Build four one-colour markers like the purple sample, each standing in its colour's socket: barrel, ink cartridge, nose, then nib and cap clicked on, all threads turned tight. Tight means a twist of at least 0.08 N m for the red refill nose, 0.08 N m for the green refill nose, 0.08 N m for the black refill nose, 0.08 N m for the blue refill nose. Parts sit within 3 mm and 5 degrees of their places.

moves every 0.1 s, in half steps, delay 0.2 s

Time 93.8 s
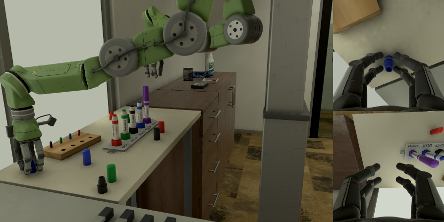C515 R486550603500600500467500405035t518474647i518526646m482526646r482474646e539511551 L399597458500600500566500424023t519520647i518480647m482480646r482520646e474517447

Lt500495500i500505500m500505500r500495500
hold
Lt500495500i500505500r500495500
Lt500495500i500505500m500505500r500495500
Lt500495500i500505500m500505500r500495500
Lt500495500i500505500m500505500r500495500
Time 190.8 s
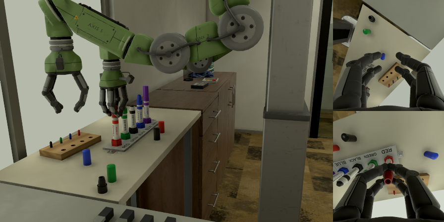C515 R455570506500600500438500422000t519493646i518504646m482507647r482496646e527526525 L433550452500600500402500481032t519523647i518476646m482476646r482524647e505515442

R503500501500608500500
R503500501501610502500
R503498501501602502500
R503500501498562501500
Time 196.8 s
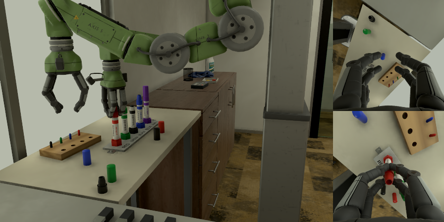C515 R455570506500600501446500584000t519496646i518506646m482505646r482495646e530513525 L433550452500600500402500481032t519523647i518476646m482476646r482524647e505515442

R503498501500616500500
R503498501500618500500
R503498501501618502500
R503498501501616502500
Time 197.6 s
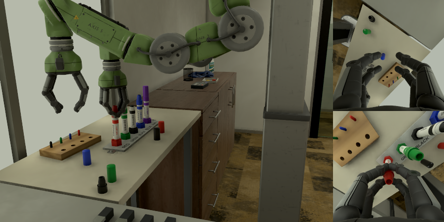C515 R455570506500600500592500539000t519496646i518506646m482505646r482495646e529521525 L433550452500600500402500481032t519523647i518476646m482476646r482524647e505515442

R503498501500616500500
R503498501500616500500
R503500501501618502500
R503498501501616502500
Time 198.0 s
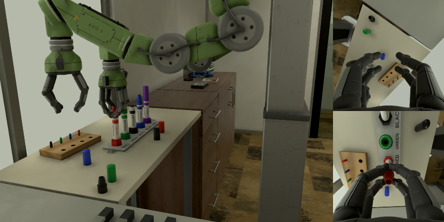C515 R455570506500600500589500454000t519496646i518506646m482505646r482495646e528525525 L433550452500600500402500481032t519523647i518476646m482476646r482524647e505515442

R503498501500616500500
R501500502500616500500
R501500502500616500500e496506500
R503500501498618501500
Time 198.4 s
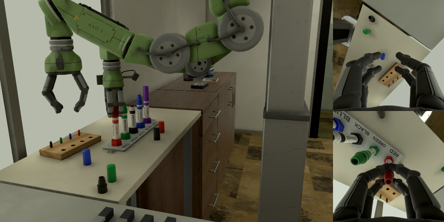C515 R455570506500600501520501402000t519496646i518506646m482505646r482495646e527529524 L433550452500600500402500481032t519523647i518476646m482476646r482524647e505515442

R503498501498616501500e499502498
R503498501500616500500e499496498
R503498501500616500500e499498498
R503500501501616502500e499502498
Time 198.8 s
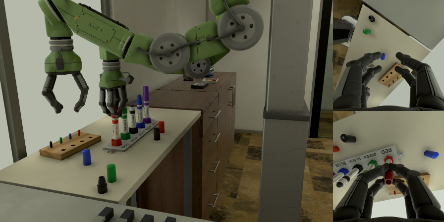C515 R455570506500600500436500423000t519496646i518506646m482505646r482495646e526531524 L433550452500600500402500481032t519523647i518476646m482476646r482524647e505515442

R503500501501618502500e499502498
R503498501500618500500
R503498501498608501500
R501498502499568503500
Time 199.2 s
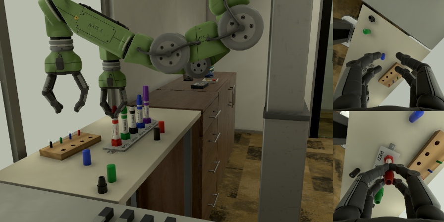C515 R455570506500600501400500501000t519496646i518506646m482505646r482495646e526531524 L433550452500600500402500481032t519523647i518476646m482476646r482524647e505515442

hold
hold
R503498501500500500500
Ri500469480m500470481r500530481
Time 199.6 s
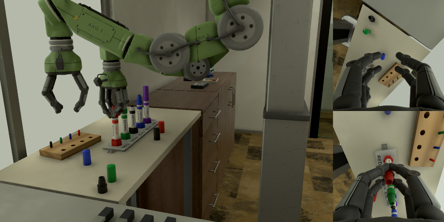C515 R455570506500600500409500541000t519496646i518506646m482505646r482495646e526533524 L433550452500600500402500481032t519523647i518476646m482476646r482524647e505515442

Rt500514491i500477486m500478487r500522487
Rt500501497i500494495m500495496r500505496
Rt500491500i500506499m500507500r500492500
Rt500491501i500508501m500508501r500491501
hold
Rt499496501r500495501
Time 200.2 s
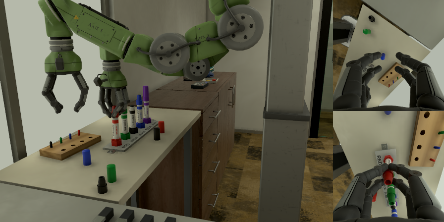C515 R455570506500600500409500541001t519491645i518508645m482508645r482492645e526533524 L433550452500600500402500481032t519523647i518476646m482476646r482524647e505515442

hold
R503500501500492500500m500501500r500497500
R503500501500450500500t500499500
R503498501500406500500
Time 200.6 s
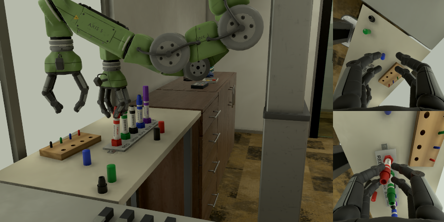C515 R455570506500600500409500541012t518485647i518513647m482513647r482486647e526533524 L433550452500600500402500481032t519523647i518476646m482476646r482524647e505515442

R503498501500388500500r500501500
R503500501500384500500t500501500
R503500501502384499500
R503498501502384499500
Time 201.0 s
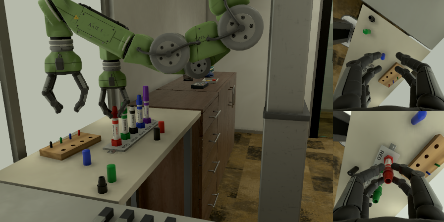C515 R455570506500600500404500473013t518485647i518514647m482514647r482485647e526531524 L433550452500600500402500481032t519523647i518476646m482476646r482524647e505515442

R503498501499384498500
R503498501499384498500
R503500501500384500500
R503498501500384500500
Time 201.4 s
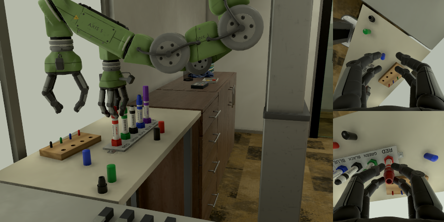C515 R455570506500600500460500408012t518486647i518514647m482514647r482486646e527528524 L433550452500600500402500481032t519523647i518476646m482476646r482524647e505515442

R503498501500382500500
R501498502500382500500
R503500501500384500500
R502498499500384500500
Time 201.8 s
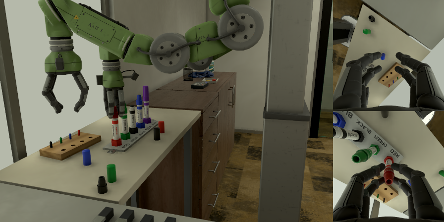C515 R455570506500600500547500412012t518486647i518514647m482514647r482486646e528524525 L433550452500600500402500481032t519523647i518476646m482476646r482524647e505515442

R503498501500384500500
R503500501500384500500
R503500501500384500500
R503498501500384500500
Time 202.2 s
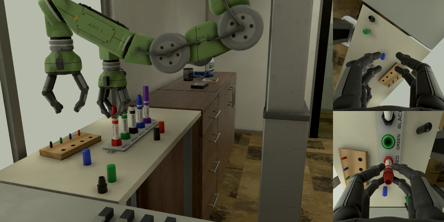C515 R455570506500600500598500480012t518486647i518514647m482514647r482486646e529520525 L433550452500600500402500481032t519523647i518476646m482476646r482524647e505515442

R503498501500384500500
R503498501500384500500
R503500501500384500500
R501498502500382500500
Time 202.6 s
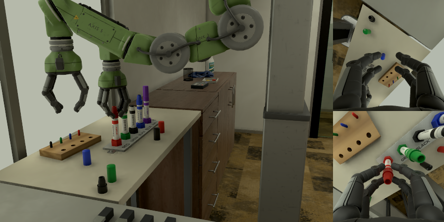C515 R455570506500600501577499563012t518486647i518514647m482514647r482486646e529517525 L433550452500600500402500481032t519523647i518476646m482476646r482524647e505515442

R503498501500384500500
R503500501500384500500e500496500
R503500501500382500500
R502498499499392498500
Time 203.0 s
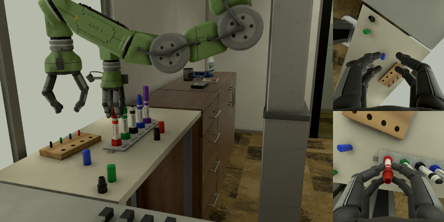C515 R455570506500600501499499600012t518486647i518514647m482514647r482486646e530513525 L433550452500600500402500481032t519523647i518476646m482476646r482524647e505515442

R503498501499432498500
R501498502
hold
hold
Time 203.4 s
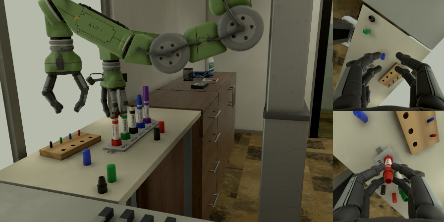C515 R455570506501600500440500580012t518486647i518514647m482514647r482486646e530511525 L433550452500600500402500481032t519523647i518476646m482476646r482524647e505515442

Rt500503500i500497500m500497500r500502500
Rt500505500i500495500m500495500r500505500
Rt500505500i500495500m500495500
Rt500505500i500495500m500495500r500505500
Rt500505500i500495500m500495500r500505500
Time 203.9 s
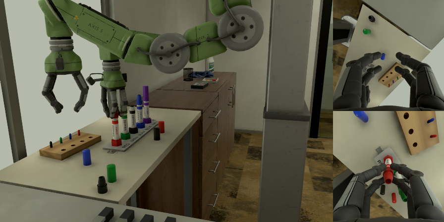C515 R455570506501600500440500580005t518489647i518511647m482511647r482488647e530511525 L433550452500600500402500481032t519523647i518476646m482476646r482524647e505515442

Rt500504500i500495500m500495500r500505500
Rt500504499i500494498m500494498r500505498
Rt500513493i500481490m500482490r500518491
Rt500521488i500470482m500471482r500529483
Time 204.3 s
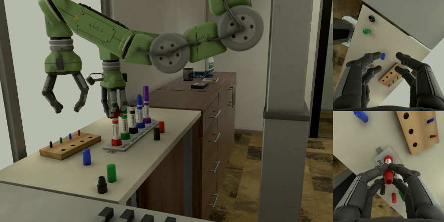C515 R455570506501600500440500580000t518493647i518507648m482507647r482492647e530511525 L433550452500600500402500481032t519523647i518476646m482476646r482524647e505515442

Rt500523486i500467478m500469479r500531480
Rt500522487i500468479m500469480
hold
R503498501501508502500
R503498501501548502500
R503498501500592500500
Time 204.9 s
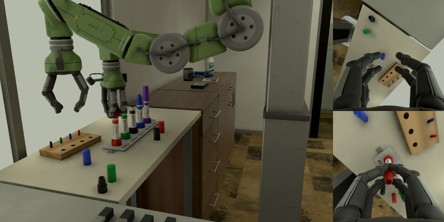C515 R455570506501600500440500580000t518495646i518505646m482505646r482495646e530511525 L433550452500600500402500481032t519523647i518476646m482476646r482524647e505515442

R503498501498612501500
R503498501498616501500
R503500501500618500500
R503500501500618500500
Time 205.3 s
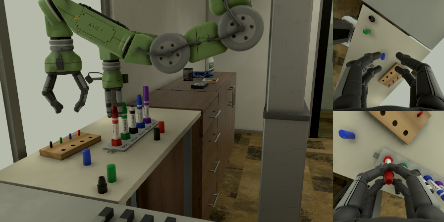C515 R455570506500600500494500600000t518495646i518505646m482505646r482495646e530514525 L433550452500600500402500481032t519523647i518476646m482476646r482524647e505515442

R503498501501616502500
R503498501500616500500
R503498501500618500500
R501500502500616500500
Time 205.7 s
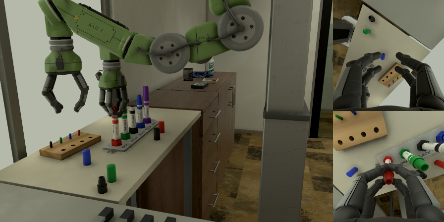C515 R455570506500600500574500567000t518495646i518505646m482505646r482495646e529519525 L433550452500600500402500481032t519523647i518476646m482476646r482524647e505515442

R501500502500616500500
R503498501500616500500
R503498501500616500500
R502498499500616500500
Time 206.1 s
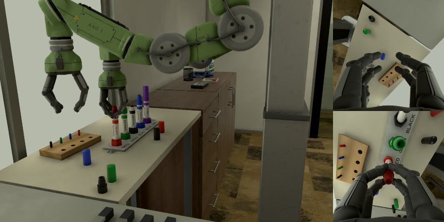C515 R455570506500600500599500485000t518495646i518505646m482505646r482495646e528523525 L433550452500600500402500481032t519523647i518476646m482476646r482524647e505515442

R503500501500618500500
R503500501500616500500
R503498501500616500500
R503498501500616500500
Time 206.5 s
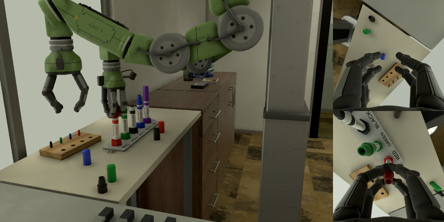C515 R455570506500600500550500414000t518495646i518505646m482505646r482495646e527527525 L433550452500600500402500481032t519523647i518476646m482476646r482524647e505515442

R503498501500616500500
R503500501500618500500e496506498
R502500499500618500500e497498499
R503500501500616500500e500498500
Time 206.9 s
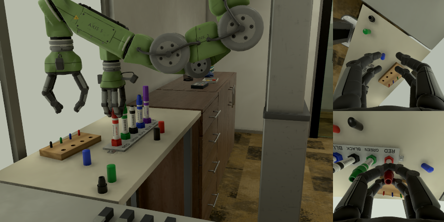C515 R455570506500600500465500406000t518495646i518505646m482505646r482495646e526531524 L433550452500600500402500481032t519523647i518476646m482476646r482524647e505515442

R503498501501616502500e499500498
R503498501501616502500
R503500501498616501500e497508499
R501498502498610501500
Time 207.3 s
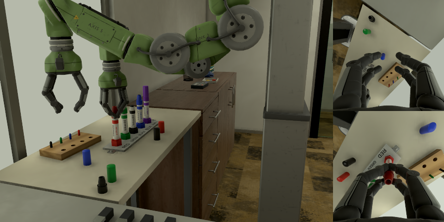C515 R455570506500600501405500469000t518495646i518505646m482505646r482495646e526531524 L433550452500600500402500481032t519523647i518476646m482476646r482524647e505515442

R501498502500568500500
hold
hold
hold
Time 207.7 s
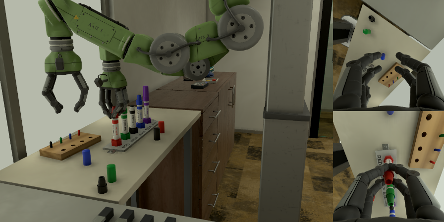C515 R455570506500600500408500540000t518495646i518505646m482505646r482495646e525533524 L433550452500600500402500481032t519523647i518476646m482476646r482524647e505515442

Rt500519489i500472482m500473483r500527484
Rt500508495i500486491m500486492r500513492
Rt500496499i500502498m500503499r500497499
Rt500491501i500509501m500509501r500491501
Rt500492501i500508501
Rm500506501
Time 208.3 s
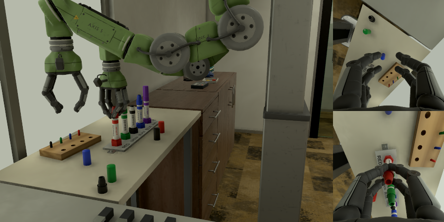C515 R455570506500600500409500541000t518494646i518506646m482506646r482494645e525533524 L433550452500600500402500481032t519523647i518476646m482476646r482524647e505515442

Rt500497500i500503500r500496501
hold
R503498501500474500500
R503498501500428500500r500498500
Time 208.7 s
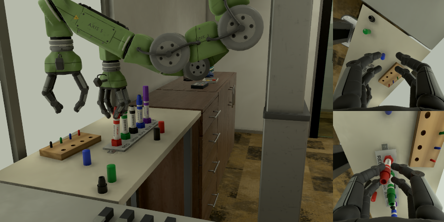C515 R455570506500600500409500541012t518486647i518513646m482513647r482487647e525533524 L433550452500600500402500481032t519523647i518476646m482476646r482524647e505515442

R503500501500394500500t500501500r500500499
R503500501500384500500r500501500
R503498501500384500500
R503498501500384500500r500501500
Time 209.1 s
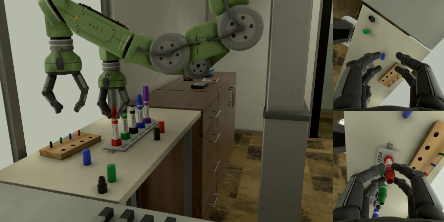C515 R455570506500600500400500495013t518485647i518514646m482514647r482485647e526531524 L433550452500600500402500481032t519523647i518476646m482476646r482524647e505515442

R503500501500384500500
R503500501500384500500
R503498501500384500500
R503498501500384500500
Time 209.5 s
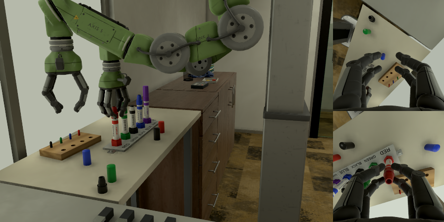C515 R455570506500600500441500419012t518486646i518514646m482514647r482486647e527528524 L433550452500600500402500481032t519523647i518476646m482476646r482524647e505515442

R503500501500384500500
R501498502500384500500
R503498501502384499500
R503498501502384499500
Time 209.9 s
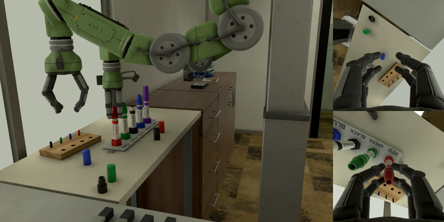C515 R455570506500600500526500403012t518486646i518514646m482514647r482486646e528525525 L433550452500600500402500481032t519523647i518476646m482476646r482524647e505515442

R503500501500384500500
R503500501500384500500
R503498501500382500500
R503498501500384500500
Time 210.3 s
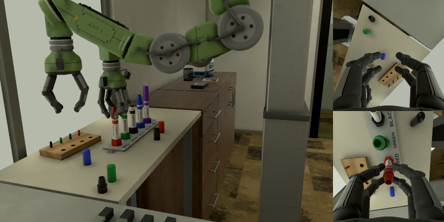C515 R455570506500600500591500459012t518486646i518514646m482514647r482486646e529521525 L433550452500600500402500481032t519523647i518476646m482476646r482524647e505515442

R503498501500384500500
R503498501500384500500
R503500501500384500500
R501498502500384500500
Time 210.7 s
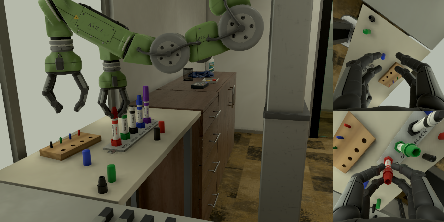C515 R455570506500600501589500545012t518486646i518514646m482514647r482486646e529517525 L433550452500600500402500481032t519523647i518476646m482476646r482524647e505515442

R503498501500382500500
R503498501500382500500
R503500501500384500500e497500499
R503498501500384500500
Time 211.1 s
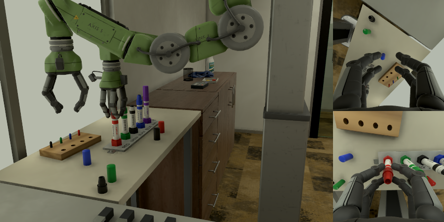C515 R455570506500600501521499598012t518486646i518514646m482514647r482486646e530513525 L433550452500600500402500481032t519523647i518476646m482476646r482524647e505515442

R503498501500410500500
R500498500500458500500
hold
hold
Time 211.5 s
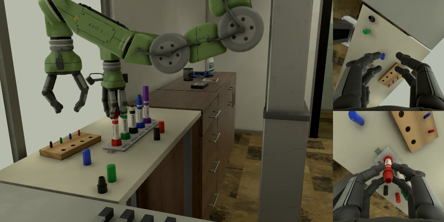C515 R455570506500600500444500583012t518486646i518514646m482514647r482486646e530512525 L433550452500600500402500481032t519523647i518476646m482476646r482524647e505515442

hold
Rt500505500i500496500m500495500r500505500
hold
Rt500505500i500496500m500495500r500505500
Rt500505500i500495500m500495500r500505500
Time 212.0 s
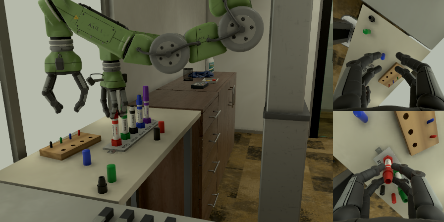C515 R455570506500600500440500580011t518487647i518513646m482513647r482487647e530512525 L433550452500600500402500481032t519523647i518476646m482476646r482524647e505515442

Rt500505500m500495500r500505500
Rt500504500i500495500r500505500
Rt500504498i500494497m500493497r500506497
Rt500513494i500481491m500481490r500519490
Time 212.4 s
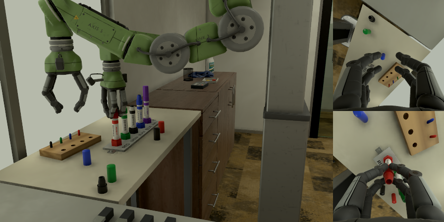C515 R455570506500600500440500580000t518493647i518508647m482507647r482492647e530512525 L433550452500600500402500481032t519523647i518476646m482476646r482524647e505515442

R503500501500526500500t500521488i500471483m500470482r500529482
R503498501500574500500t500522487i500469480m500468479r500532480
R503498501500606500500r500531480
R503498501498614501500i500470481
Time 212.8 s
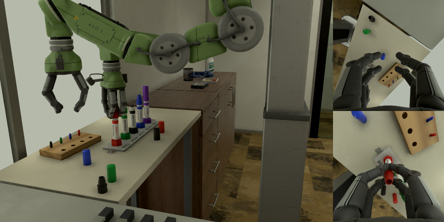C515 R455570506500600500447500585000t518496646i518506646m482505646r482495646e530512525 L433550452500600500402500481032t519523647i518476646m482476646r482524647e505515442

R503498501500616500500
R503500501500616500500
R503500501501618502500
R503498501501616502500
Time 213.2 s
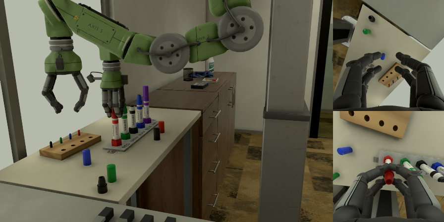C515 R455570506501600500527500596000t519496646i518506646m482505646r482495646e529516525 L433550452500600500402500481032t519523647i518476646m482476646r482524647e505515442

R503498501500616500500
R503498501500616500500
R503500501500618500500
R502500499500616500500
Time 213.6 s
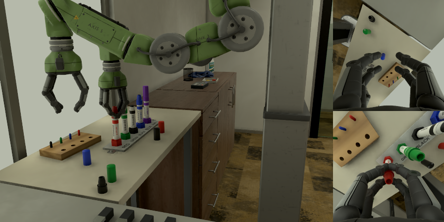C515 R455570506500600500592500540000t519496646i518506646m482505646r482495646e529521525 L433550452500600500402500481032t519523647i518476646m482476646r482524647e505515442

R501500502501616502500
R503498501501616502500
R503498501500616500500
R503498501500618500500
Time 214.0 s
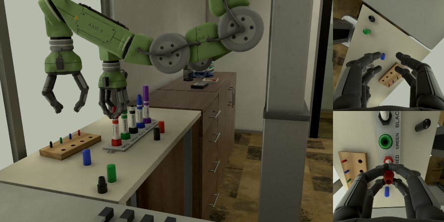C515 R455571506500600501588500453000t519496646i518506646m482505646r482495646e528525525 L433550452500600500402500481032t519523647i518476646m482476646r482524647e505515442

R503500501500618500500
R503500501498616501500
R503498501498616501500
R503498501500618500500e497504499
